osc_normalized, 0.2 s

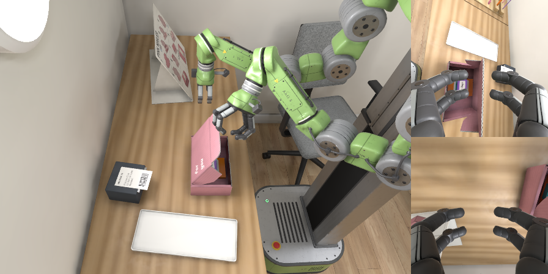R 532 -275 141, 0 0 -100, 2 100 0, 46, tips 18 -31 131, 18 31 131, -18 31 130, -18 -31 131. L 482 29 264, 43 49 -75, 87 -2 49, 36, tips 18 26 130, 18 -26 131, -18 -26 131, -18 26 130. Base. Camera 619 592 976, -8 -61 -79, -100 6 5

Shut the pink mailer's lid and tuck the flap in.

[0.000, -0.002, 0.002, 0.000, 0.000, 0.000, 0.28, 0.000, 0.000, 0.000, 0.000, 0.000, 0.000, 0.000, 0.000, 0.000, 0.000, 0.000, 0.000, 0.104, 0.056, -0.060, 0.004, 0.016, -0.014, 0.53, 0.000, -0.030, 0.003, 0.000, 0.029, -0.001, 0.000, 0.032, 0.000, 0.000, -0.036, 0.000, 0.000, 0.000, 0.000]
